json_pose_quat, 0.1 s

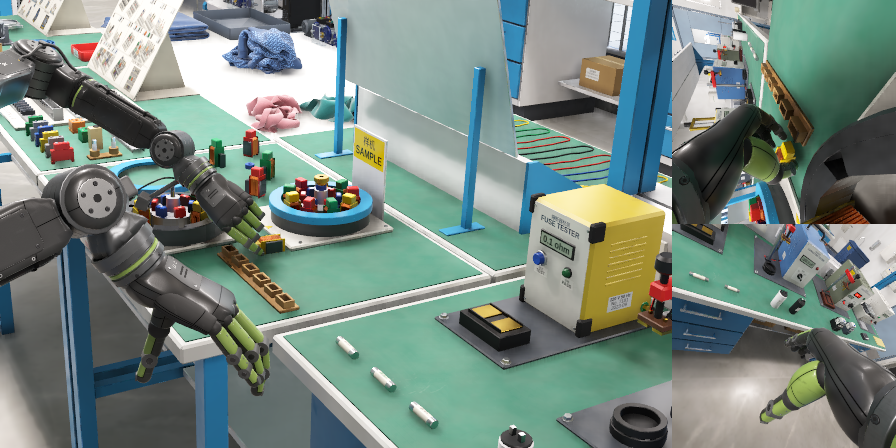R 381 -401 192, 1 0 -100, 99 -16 0, 96, tips 15 -12 123, 21 106 124, 4 106 125, -13 107 122, -28 104 102. L 516 323 18, 63 15 -76, -23 97 0, 20, tips 15 -22 124, 15 -71 125, 7 -43 74, -10 -40 66, -22 -39 60. Base. Camera 335 -1310 733, 18 91 -38, 98 -18 3
{"right": {"position": [0.381, -0.401, 0.192], "rotation": [0.000, 0.760, 0.649, 0.004], "gripper": 0.096, "thumb": [0.015, -0.012, 0.123], "index": [0.021, 0.106, 0.124], "middle": [0.004, 0.106, 0.125], "ring": [-0.013, 0.107, 0.122], "little": [-0.028, 0.104, 0.102]}, "left": {"position": [0.516, 0.323, 0.018], "rotation": [0.342, -0.108, 0.932, 0.041], "gripper": 0.020, "thumb": [0.015, -0.022, 0.124], "index": [0.015, -0.071, 0.125], "middle": [0.007, -0.043, 0.074], "ring": [-0.010, -0.040, 0.066], "little": [-0.022, -0.039, 0.060]}, "base": [0.000, 0.000, 0.000]}

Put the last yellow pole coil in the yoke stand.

{"left": {"gripper": 0.013, "thumb": [0.015, -0.027, 0.124], "index": [0.015, -0.068, 0.125]}}
